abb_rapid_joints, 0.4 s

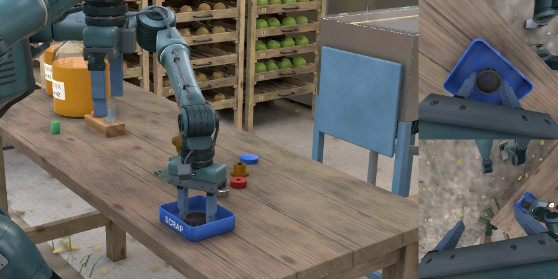R joints 114 51 -86 119 -65 102 -108, 353 -184 327, 1 0 -100, 0 100 0, 110. L joints 89 13 -117 82 93 -62 135, 474 43 17, 0 0 -100, -92 39 0, 50. Torso joints 322. Base. Camera 606 -1254 622, -8 95 -32, 100 9 1
T_ROB_R: MoveAbsJ [113.7,50.6,-85.5,119.1,-65.5,101.8,-108.2], vmax, fine, tool0;
T_ROB_R: g_MoveTo 110.0;
T_ROB_L: MoveAbsJ [88.9,13.4,-117.4,82.0,92.8,-62.4,135.2], vmax, fine, tool0;
T_ROB_L: g_MoveTo 50.4;
Set_torso [322.3];
Set_base [0.0,0.0,0.0];

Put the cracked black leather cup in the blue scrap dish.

T_ROB_R: MoveAbsJ [113.8,50.6,-85.5,119.1,-65.4,101.8,-108.2], vmax, fine, tool0;
T_ROB_L: MoveAbsJ [88.9,13.4,-117.4,82.1,92.8,-62.4,135.3], vmax, fine, tool0;
T_ROB_L: g_MoveTo 63.4;
Set_base [-0.2,-0.1,0.0];
